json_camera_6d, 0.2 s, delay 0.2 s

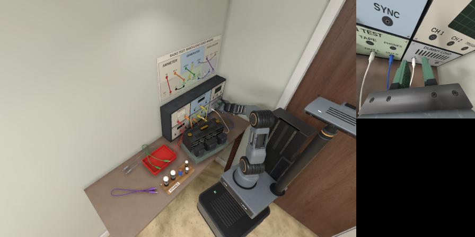R 323 -105 1416, -50 -19 85, 54 -83 13, 28. Base. Camera 1039, 1 -73 -68
{"arm": {"position": [0.323, -0.105, 1.416], "rotation": [-0.680, -0.523, -0.514, 0.539, -0.832, 0.132], "gripper": 0.028}, "base": [0.000, 0.000, 0.000]}

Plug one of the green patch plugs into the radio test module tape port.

{"arm": {"position": [0.252, -0.101, 1.292], "rotation": [-0.832, 0.141, -0.536, 0.069, -0.933, -0.353], "gripper": 0.028}, "base": [0.000, 0.000, 0.000]}
